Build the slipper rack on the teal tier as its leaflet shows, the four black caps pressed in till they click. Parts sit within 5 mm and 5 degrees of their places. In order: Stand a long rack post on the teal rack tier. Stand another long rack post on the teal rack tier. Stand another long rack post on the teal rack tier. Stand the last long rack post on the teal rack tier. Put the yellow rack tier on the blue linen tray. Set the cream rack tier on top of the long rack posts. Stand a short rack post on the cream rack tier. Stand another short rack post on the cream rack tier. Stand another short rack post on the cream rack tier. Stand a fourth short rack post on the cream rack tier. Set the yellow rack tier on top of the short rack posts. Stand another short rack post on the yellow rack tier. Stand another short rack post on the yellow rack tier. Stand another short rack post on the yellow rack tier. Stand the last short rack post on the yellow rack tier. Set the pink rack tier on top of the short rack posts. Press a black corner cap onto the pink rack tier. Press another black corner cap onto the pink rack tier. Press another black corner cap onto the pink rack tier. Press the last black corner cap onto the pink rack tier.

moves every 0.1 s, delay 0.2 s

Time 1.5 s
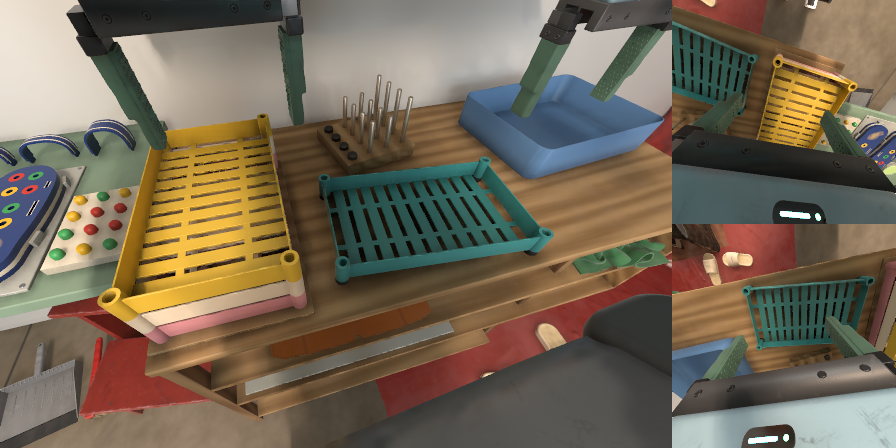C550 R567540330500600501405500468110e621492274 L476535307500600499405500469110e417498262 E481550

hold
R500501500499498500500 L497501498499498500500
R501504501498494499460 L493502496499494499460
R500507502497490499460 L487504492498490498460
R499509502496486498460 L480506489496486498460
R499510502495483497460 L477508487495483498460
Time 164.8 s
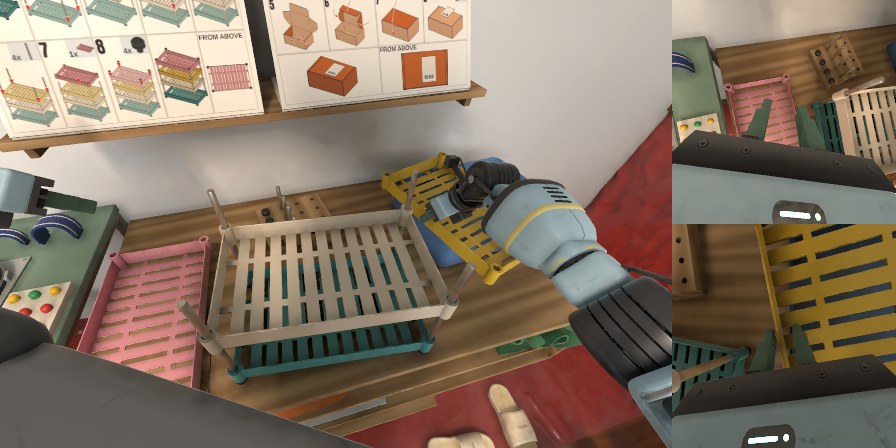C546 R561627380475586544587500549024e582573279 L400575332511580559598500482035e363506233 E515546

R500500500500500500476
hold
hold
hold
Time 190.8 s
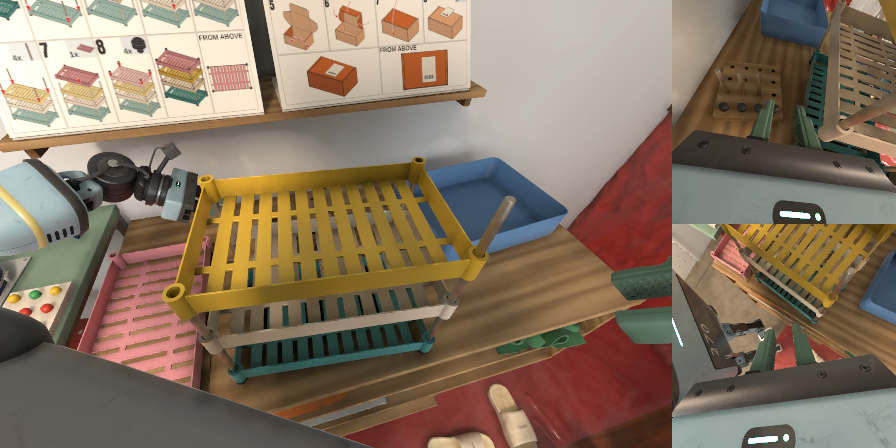C546 R548543273451582530551499586024e631550245 L445608367581554521526500403028e370563284 E515546

L523524530500497502500
L526524529500498502500
L524522524500498502500
L521516516
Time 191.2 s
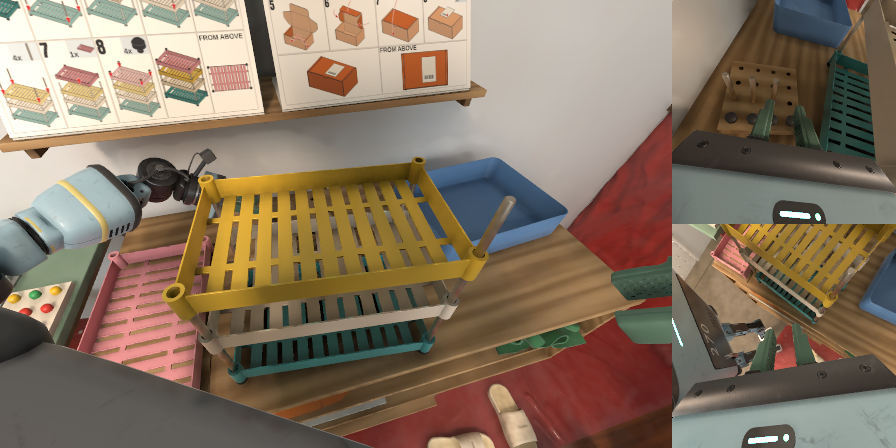C546 R548543273451582530551499586024e631550245 L454619380579556524529500404028e383572295 E515546

L513510508500499501500
L505505503
hold
L500500500
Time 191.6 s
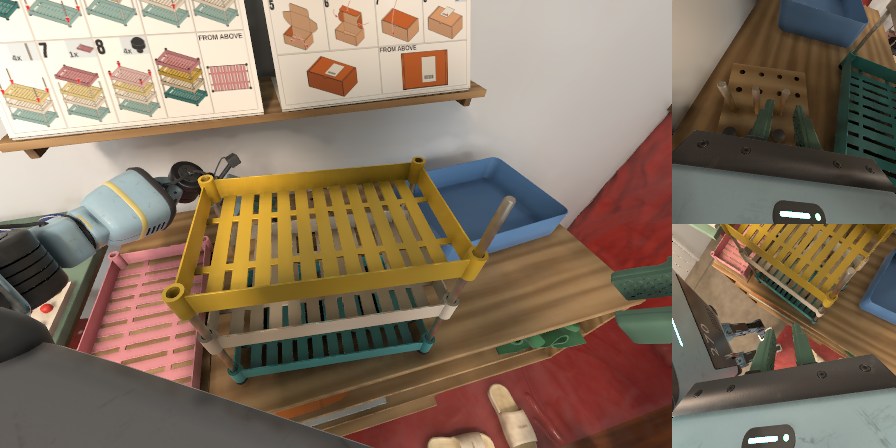C546 R548543272451582530551499586024e631550245 L462625386578557525530500405028e393576301 E515546

hold
L503503501
L509508502
L515513504499500499500
L520515506
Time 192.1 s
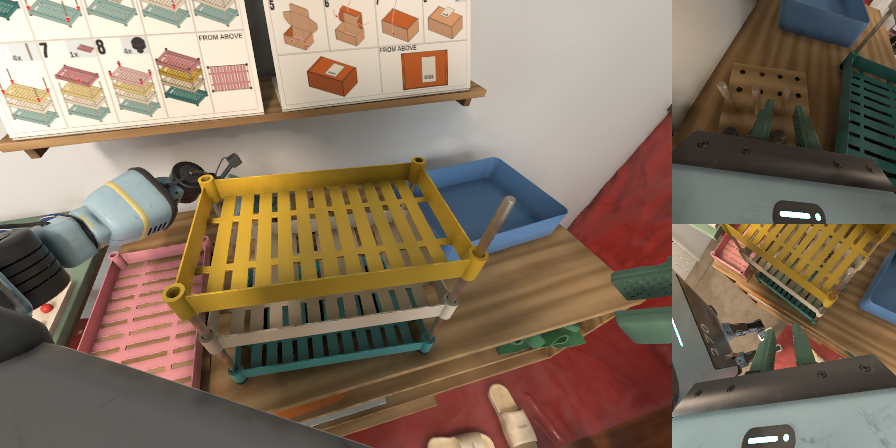C546 R548543273451582530551499586024e631550245 L462626387578558525531501405028e394577302 E515546

L520515506500500500500
L517513505
L512509504
hold
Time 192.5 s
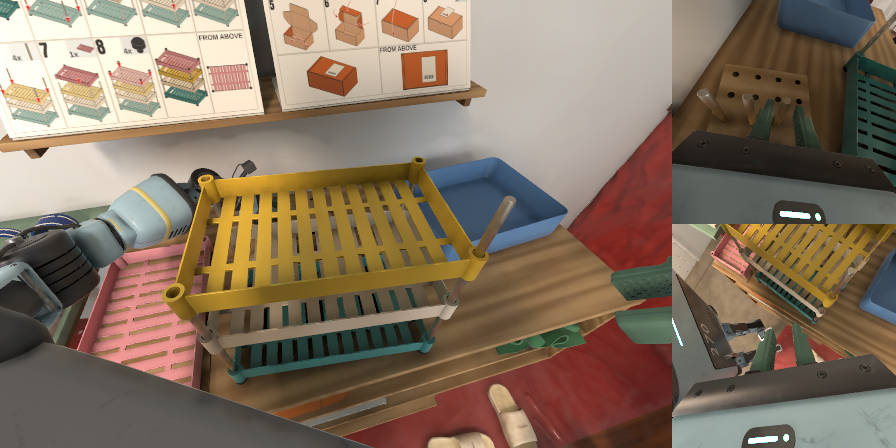C546 R548543272451582530551499586024e631550245 L470632389578557525531500405028e402580305 E515546

hold
hold
L500500500500500500472
hold
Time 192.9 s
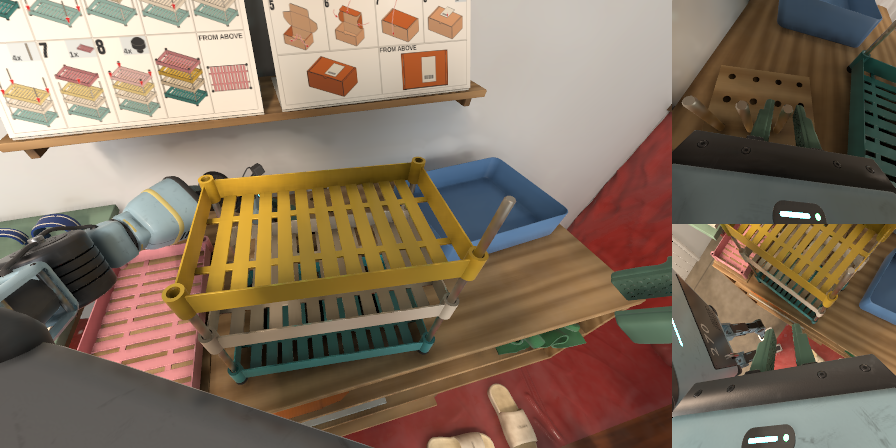C546 R548543273451582530551499586024e631550245 L473634390578557525531500405028e406581306 E515546

hold
hold
hold
hold
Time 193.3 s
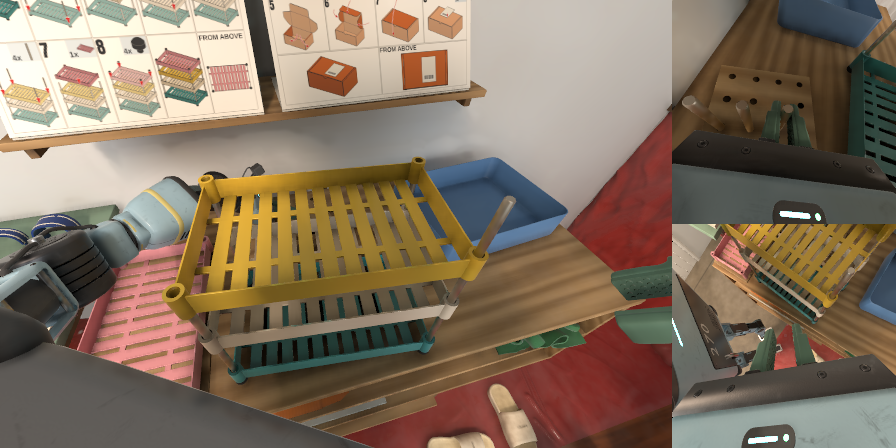C546 R548543273451582530551499586024e631550245 L473634390578557525531500405011e406581306 E515546

L500493500
L500484500
R500500500 L500475500
L498472499
L491475494500501499500
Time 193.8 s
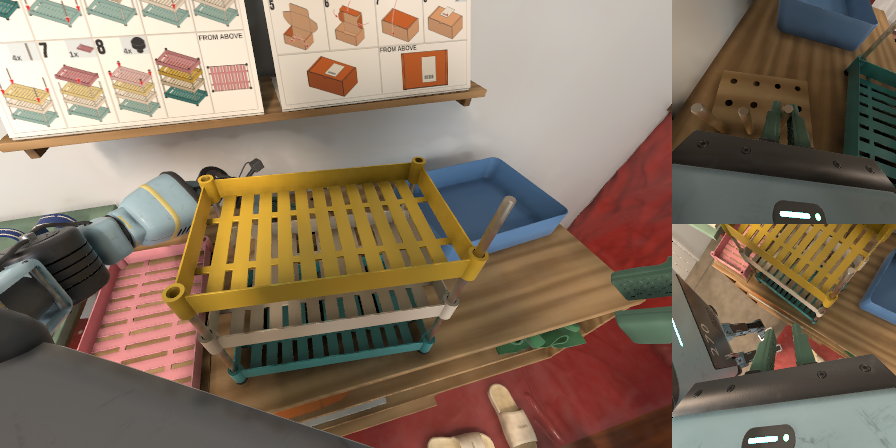C546 R548543273451582530551499586024e631550245 L473629390578557525531500405011e404580306 E515546

L482481488
L472485483501502498500
L466485478501502498500e466489480
L465487475501503498500e466488477
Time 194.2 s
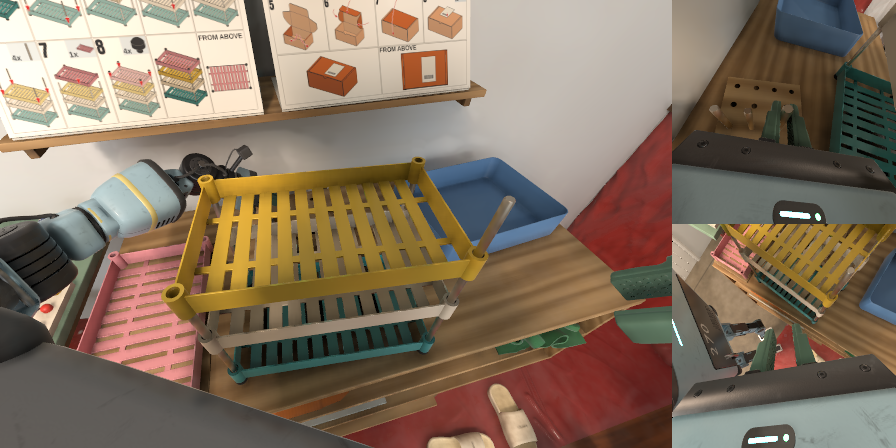C546 R548543273451582530551499586024e631550245 L468619386579557525530500405011e396575304 E515546

L467487474500503498500
L469488473500504498500
L470484473500504498500
L473483471500504498500
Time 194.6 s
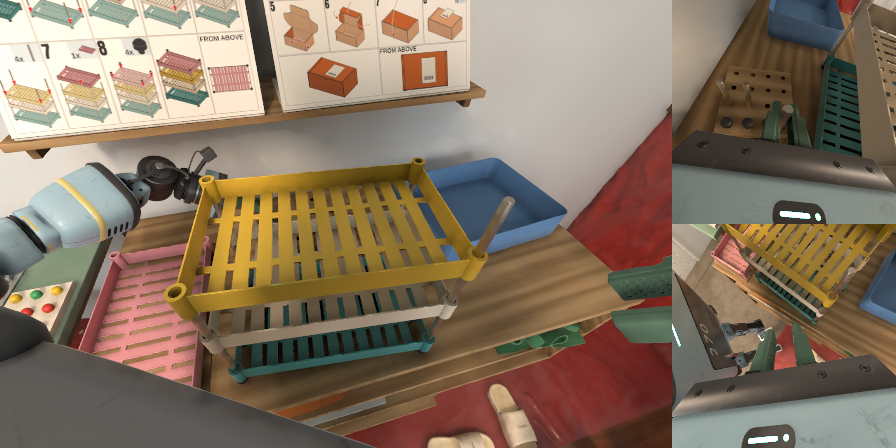C546 R548543273451582530551499586024e632550245 L453614376581554522526500404011e382571295 E515546

L476481469500505498500
L480477467500506498500
L485474466500507498500
L490471465500507499500
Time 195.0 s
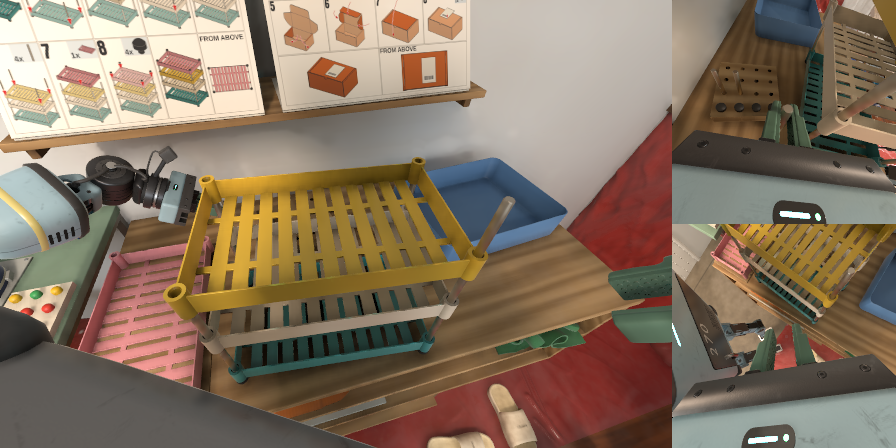C546 R548543273451582530551499586024e632550245 L442606363584552517520500402011e370565284 E515546

L494470463500507500500
L498467462500508500500
L501465461500508501500
L503464462500508502500
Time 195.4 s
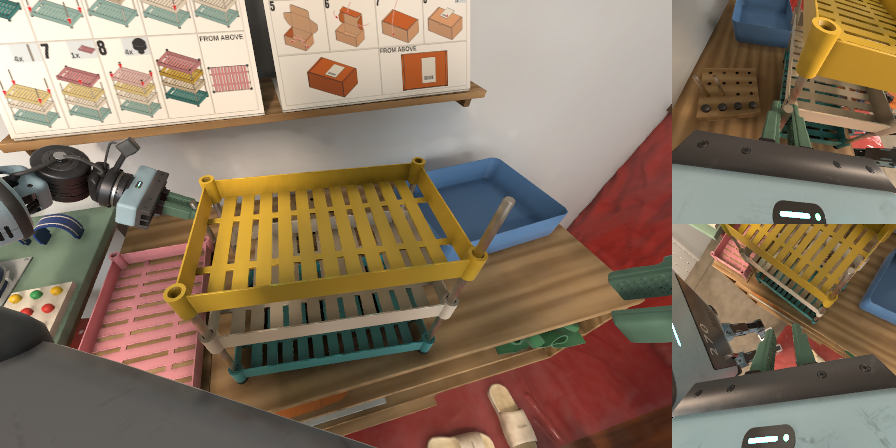C546 R548543273451582530551499586024e632550245 L438595349586551510512500401011e362554273 E515546

L504464462499508502500
L505464462499508503500
L506464462500508503500
L507464463500508504500e496487482
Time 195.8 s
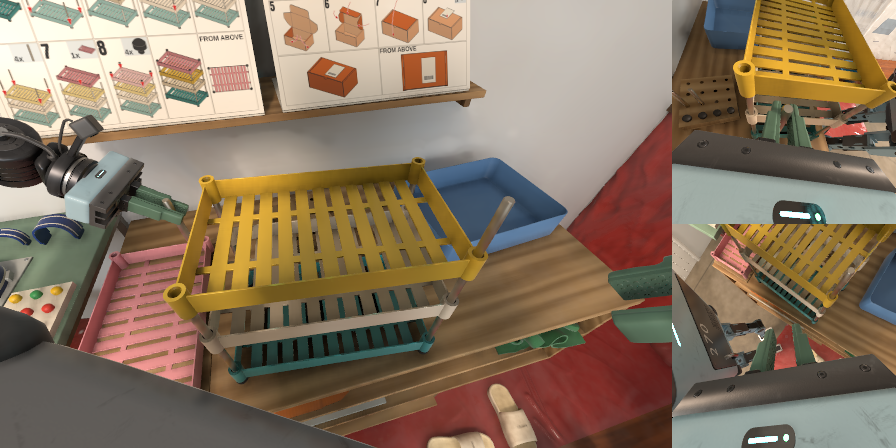C546 R548543273451582530551499586024e631550245 L439578330584554499498500400011e358543264 E515546

L507467464500507504500
L506474472500505503500
L505482481500504502500
L503491490
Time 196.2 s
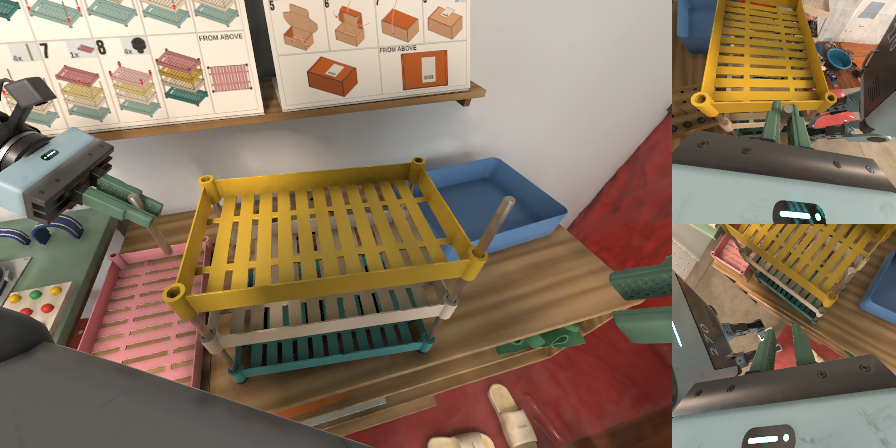C546 R548543273451582530551499586024e631550245 L442563314580559490488500401011e356536256 E515546

hold
hold
hold
hold
hold
